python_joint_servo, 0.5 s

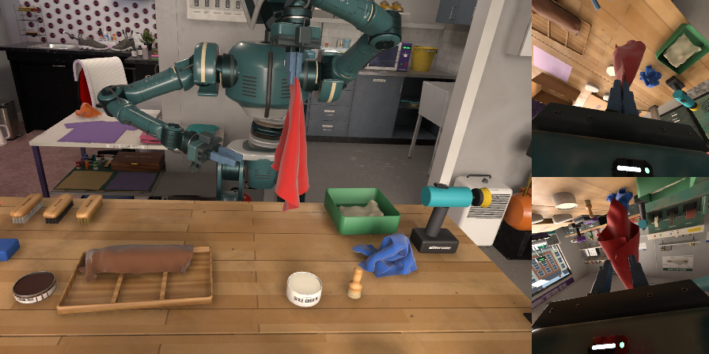R joints 38 67 -61 124 146 -12 -84, 419 -96 214, 41 90 -15, -91 42 0, 30. L joints 124 16 -89 79 110 -101 88, 470 40 448, 20 1 -98, -39 92 -8, 2. Torso joints 496. Base. Camera 1352 -60 604, -90 5 -43, 3 100 6
right.servo_j([0.656, 1.177, -1.070, 2.158, 2.545, -0.215, -1.471])
right.gripper.move(0.030)
left.servo_j([2.164, 0.282, -1.556, 1.374, 1.919, -1.766, 1.540])
left.gripper.move(0.002)
torso.move(0.496)
base.move(0.000, 0.000, 0.000)

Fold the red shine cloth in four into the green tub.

right.servo_j([0.437, 1.075, -0.925, 2.162, 2.483, -0.137, -1.542])
left.servo_j([2.181, 0.266, -1.580, 1.344, 1.935, -1.754, 1.823])
left.gripper.move(0.000)
